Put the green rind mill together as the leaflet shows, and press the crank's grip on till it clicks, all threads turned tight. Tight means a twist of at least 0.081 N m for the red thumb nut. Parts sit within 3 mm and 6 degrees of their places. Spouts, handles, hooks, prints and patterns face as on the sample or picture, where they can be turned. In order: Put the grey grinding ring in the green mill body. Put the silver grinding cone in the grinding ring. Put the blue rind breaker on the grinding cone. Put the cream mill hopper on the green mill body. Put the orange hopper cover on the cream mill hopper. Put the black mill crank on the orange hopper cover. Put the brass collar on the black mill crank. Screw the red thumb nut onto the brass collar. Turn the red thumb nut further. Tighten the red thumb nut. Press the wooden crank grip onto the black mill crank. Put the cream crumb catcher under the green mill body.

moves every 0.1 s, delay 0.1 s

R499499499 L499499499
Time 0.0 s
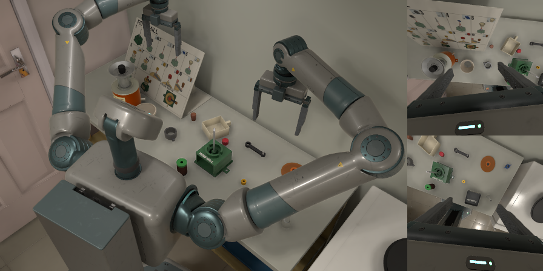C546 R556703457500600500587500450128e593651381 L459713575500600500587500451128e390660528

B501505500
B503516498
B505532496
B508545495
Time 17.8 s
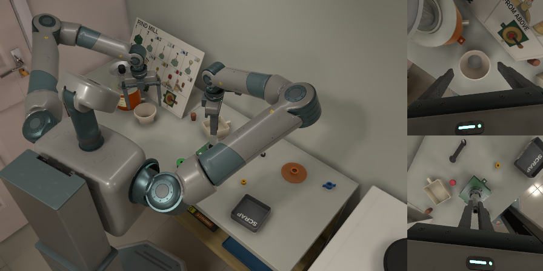C546 R510760501500600500480500402015e565670440 L433780564500600500599500514126e354682560

R500531499e503518510
R500520499
R500509499
R499503499500500500511
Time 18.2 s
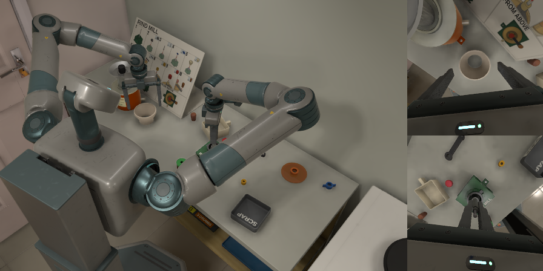C546 R510769501500600500480500402015e565674443 L433780564500600500599500514126e354682560

hold
hold
hold
R500488499
R500476498
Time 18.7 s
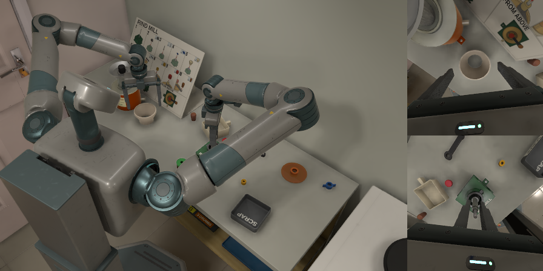C546 R509769501500600500480500402026e565674443 L433780564500600500599500514126e354682560

R500458499500498500500
R501448498500495500500e496476486
R508450497500494500500e499479482
R517462494500494500528e504488478
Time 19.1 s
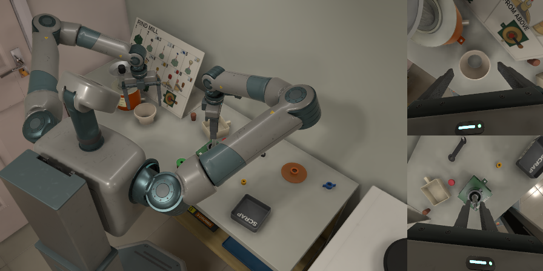C546 R510757501500600500483500402026e565669439 L433780564500600500599500514126e354682560

R532484489500494500500e513504473
R546503486500493500500e520517467
R557518483500493500500e524525462
R563525481500492500500
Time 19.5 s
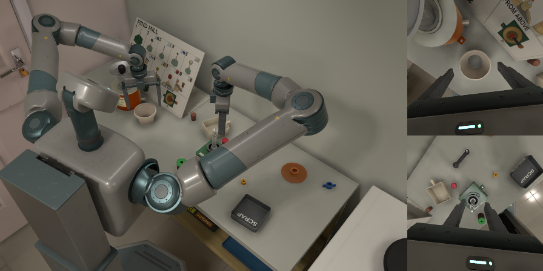C546 R522750497500600500492500400054e571670426 L433780564500600500599500514126e354682560

R565527480500492500500
R565527480500493499500
R566527480500493499500e515528462
R566528480500493499500e511524465
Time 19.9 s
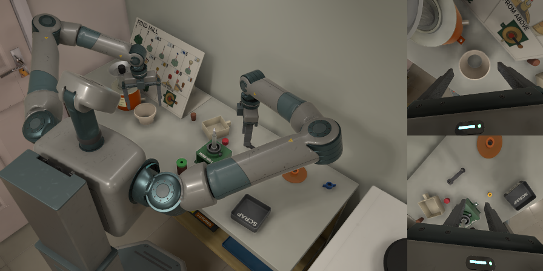C546 R543758491499600500500500400054e577679414 L434780564500600500599500514126e354682560

R565527480500492499500
R565528480500492499500
R565527481500492499500
R565527481500493499500
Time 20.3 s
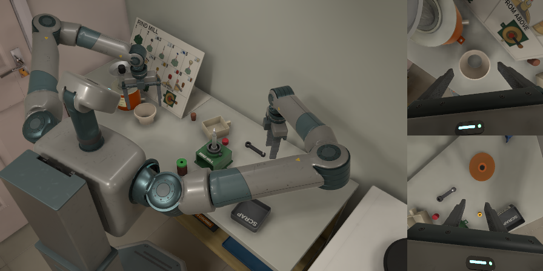C546 R569770483499600500511500401054e581691398 L433780564500600500599500514126e354682560

R565527481500493499500e503517485
R565527481500493499500e502514489
R565527481500492499500e502515494
R565526481500492499500e502515500
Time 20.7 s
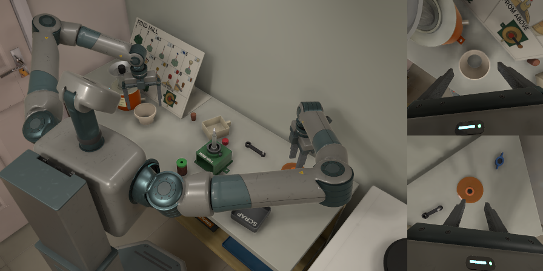C546 R590779477499600500519500402054e582695394 L434780564500600500599500514126e354682560

R563525482501493499500e502514504
R558523484501493499500
R546518487
R532512492500496498500
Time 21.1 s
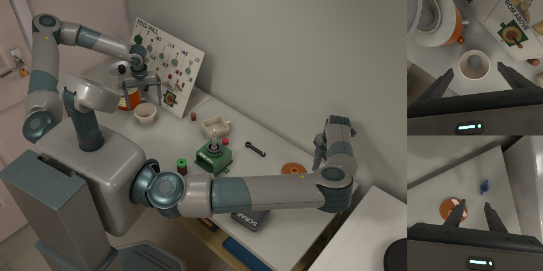C546 R613788470499600500528500404054e582701393 L434780564500600500599500514126e354682560

R517506496
hold
hold
hold
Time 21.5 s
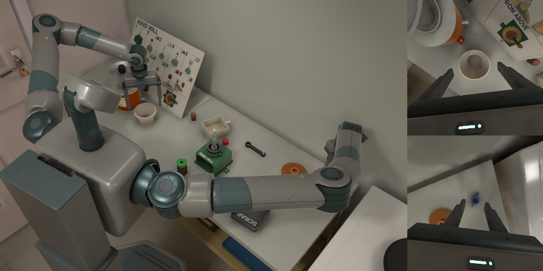C546 R622792468500600500531500405054e583703395 L434780564500600500599500514126e354682560

hold
hold
R498498501
R497497501
hold
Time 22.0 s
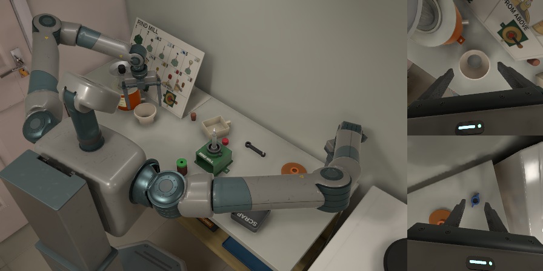C546 R622792468500600500531500405054e583703395 L434780564500600500599500514126e354682560

hold
hold
R501504500
R503511499
R503517499
